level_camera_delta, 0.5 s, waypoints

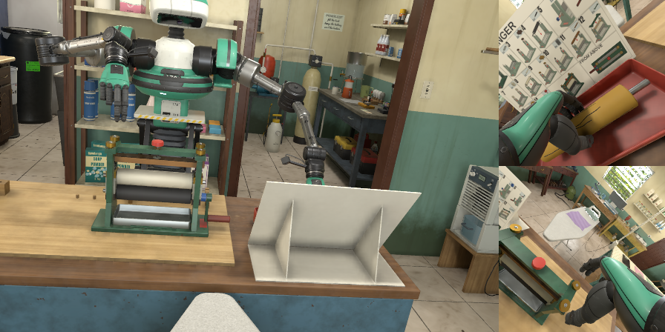R -335 278 1197, -1 100 -1, 28 -1 -96, 83, tips 15 -2 125, 24 96 126, 6 96 126, -10 40 66, -21 39 59. L 266 579 1284, -1 100 -1, -11 1 99, 42, tips 15 -18 125, 21 -74 125, 5 -74 125, -12 -74 122, -28 -72 109. Base. Camera 630, 4 31 95, 99 -12 0

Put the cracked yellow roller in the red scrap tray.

R499500501500500500499t500500500i500500500m500500500r500500499l500500500 L500519502500500500488t500501500i500499500m500499500r500499500l500499500
